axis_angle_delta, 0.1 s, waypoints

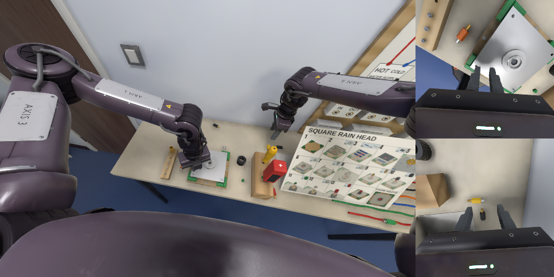R 593 -237 99, 0 0 -100, 100 -5 0, 50. L 363 99 81, 0 -1 -100, 48 -88 1, 18. Base. Camera 130 12 634, 58 9 -81, 16 -99 0

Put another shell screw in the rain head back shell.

right position: 0.0 -0.1 0.0
left position: 0.9 5.2 0.1; rotation: 0.25 0.97 0.02 0.5
base: 0.0 0.0 0.0
